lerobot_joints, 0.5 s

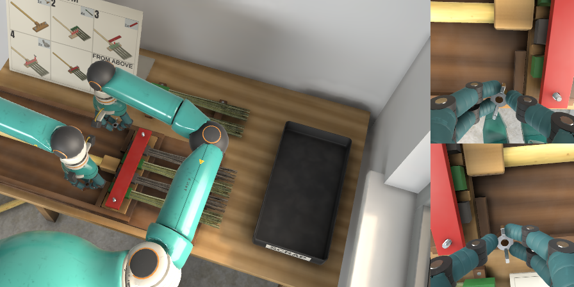R joints 115 48 -64 93 95 -100 -4, 523 -60 78, 0 1 -100, 26 97 1, 8, tips 0 -13 145, 12 10 146, -12 15 146. L joints 130 41 -75 120 -75 87 3, 339 -19 77, 0 0 -100, -26 -97 0, 7, tips 0 12 145, 12 -10 146, -12 -14 147. Torso joints 360. Base. Camera -141 -347 1269, 47 0 -88, 7 -100 4
{"right_j1.pos": 115.2, "right_j2.pos": 47.9, "right_j3.pos": -64.3, "right_j4.pos": 92.7, "right_j5.pos": 94.8, "right_j6.pos": -99.9, "right_j7.pos": -3.9, "right_grip.pos": 7, "right_thumb_x.pos": 0.0, "right_thumb_y.pos": -13.0, "right_thumb_z.pos": 144.7, "right_index_x.pos": 11.5, "right_index_y.pos": 10.1, "right_index_z.pos": 146.2, "right_middle_x.pos": -11.5, "right_middle_y.pos": 14.7, "right_middle_z.pos": 146.0, "left_j1.pos": 129.9, "left_j2.pos": 41.1, "left_j3.pos": -75.1, "left_j4.pos": 120.1, "left_j5.pos": -74.6, "left_j6.pos": 86.6, "left_j7.pos": 2.5, "left_grip.pos": 5, "left_thumb_x.pos": 0.0, "left_thumb_y.pos": 12.0, "left_thumb_z.pos": 144.8, "left_index_x.pos": 11.5, "left_index_y.pos": -9.6, "left_index_z.pos": 145.6, "left_middle_x.pos": -11.5, "left_middle_y.pos": -13.8, "left_middle_z.pos": 146.9, "t1.pos": 360.2, "forward.pos": 0.0, "left.pos": 0.0, "turn_left.pos": 0.0}

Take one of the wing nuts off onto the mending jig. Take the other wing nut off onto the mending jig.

{"right_j1.pos": 111.2, "right_j2.pos": 43.3, "right_j3.pos": -66.8, "right_j4.pos": 91.5, "right_j5.pos": 89.3, "right_j6.pos": -95.6, "right_j7.pos": -10.4, "right_grip.pos": 0, "right_thumb_x.pos": 0.0, "right_thumb_y.pos": -5.6, "right_thumb_z.pos": 141.7, "right_index_x.pos": 11.5, "right_index_y.pos": 3.9, "right_index_z.pos": 144.0, "right_middle_x.pos": -11.5, "right_middle_y.pos": 8.6, "right_middle_z.pos": 144.0, "left_j1.pos": 124.9, "left_j2.pos": 44.0, "left_j3.pos": -81.1, "left_j4.pos": 123.6, "left_j5.pos": -81.6, "left_j6.pos": 81.9, "left_j7.pos": 9.3, "left_grip.pos": 0, "left_thumb_x.pos": 0.0, "left_thumb_y.pos": 0.1, "left_thumb_z.pos": 139.5, "left_index_x.pos": 11.5, "left_index_y.pos": -3.7, "left_index_z.pos": 143.2, "left_middle_x.pos": -11.5, "left_middle_y.pos": -1.0, "left_middle_z.pos": 142.1, "t1.pos": 359.5, "forward.pos": -0.2, "left.pos": 0.0, "turn_left.pos": 0.0}
